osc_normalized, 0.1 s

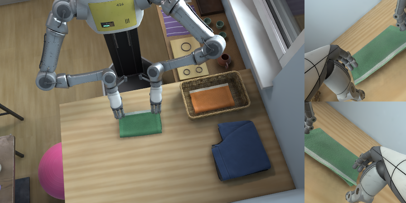R 486 -72 59, 11 2 -99, 99 2 11, 61, tips 12 12 134, 25 89 136, 6 90 135, -12 90 131. L 496 124 57, 11 -3 -99, -98 13 -12, 61, tips 12 -12 134, 25 -90 135, 6 -90 136, -11 -90 131. Base. Camera 1072 62 1534, -38 4 -92, 18 98 -4

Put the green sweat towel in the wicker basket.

[0.016, -0.002, -0.023, 0.001, -0.014, 0.000, -0.18, 0.000, 0.000, 0.000, 0.000, 0.000, 0.000, 0.000, 0.000, 0.000, 0.000, 0.000, 0.000, 0.017, 0.001, -0.022, -0.001, -0.009, 0.000, -0.18, 0.000, 0.000, 0.000, 0.000, 0.000, 0.000, 0.000, 0.000, 0.000, 0.000, 0.000, 0.000, 0.000, 0.000, 0.000]
